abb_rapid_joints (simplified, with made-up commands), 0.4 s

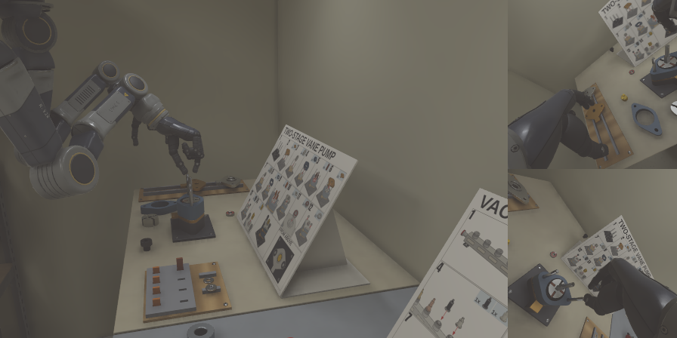R joints -28 28 -33 88 -25 -96 42, 444 61 1029, 9 -27 -96, 99 12 6, 3, tips 15 34 124, 16 60 126, 7 44 74, -10 41 65, -21 39 59. L joints 33 -1 11 125 25 -95 -35, 349 344 1051, 1 0 -100, -100 0 -1, 81, tips 15 1 124, 24 -95 126, 7 -95 126, -10 -40 66, -22 -39 60. Torso joints 751. Base. Camera 383 -959 1308, 21 94 -27, 97 -22 -2
T_ROB_R: MoveAbsJ [-27.8,28.3,-33.4,87.7,-25.4,-96.3,41.8], v10, fine, tool0;
T_ROB_R: g_MoveTo 2.7;
T_ROB_R: Set_thumb [15.4,34.1,123.9];
T_ROB_R: Set_index [15.5,60.0,125.6];
T_ROB_R: Set_middle [6.6,43.6,73.9];
T_ROB_R: Set_ring [-9.7,40.7,65.4];
T_ROB_R: Set_little [-21.5,39.5,59.4];
T_ROB_L: MoveAbsJ [33.2,-0.9,11.0,125.3,25.5,-94.9,-35.0], v10, fine, tool0;
T_ROB_L: g_MoveTo 80.8;
T_ROB_L: Set_thumb [15.0,1.0,124.1];
T_ROB_L: Set_index [23.6,-94.6,125.6];
T_ROB_L: Set_middle [6.5,-94.9,125.7];
T_ROB_L: Set_ring [-10.2,-40.1,66.0];
T_ROB_L: Set_little [-21.6,-38.8,59.6];
Set_torso [751.3];
Set_base [0.0,0.0,0.0];

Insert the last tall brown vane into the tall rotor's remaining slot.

T_ROB_R: MoveAbsJ [-5.2,7.4,-29.1,104.5,-4.9,-74.7,-1.8], v300, fine, tool0;
T_ROB_R: g_MoveTo 3.0;
T_ROB_R: Set_thumb [15.5,34.3,123.9];
T_ROB_R: Set_index [15.9,59.4,125.5];
T_ROB_R: Set_middle [6.2,43.8,73.5];
T_ROB_R: Set_ring [-9.8,40.7,65.6];
T_ROB_R: Set_little [-21.4,39.5,59.5];
T_ROB_L: MoveAbsJ [33.2,-0.8,11.0,125.2,25.5,-94.9,-35.0], v10, fine, tool0;
T_ROB_L: Set_thumb [14.7,1.7,124.3];
T_ROB_L: Set_middle [6.6,-95.0,125.7];
T_ROB_L: Set_ring [-10.3,-40.0,65.9];
T_ROB_L: Set_little [-21.0,-39.0,59.1];
